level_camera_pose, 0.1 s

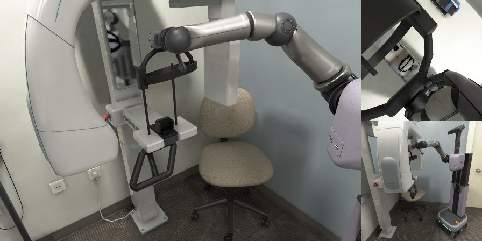R -60 122 853, 27 9 96, -96 0 27, 37, tips 13 15 104, 16 65 105, 3 66 105, -10 57 102. Camera 1483, -2 46 89, 100 5 0
R485531463527509596404500527037t500500500i500500500m500500500r500500500

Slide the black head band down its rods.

R485531464501509600400500501042t500497500i500503500m500503500r500503500
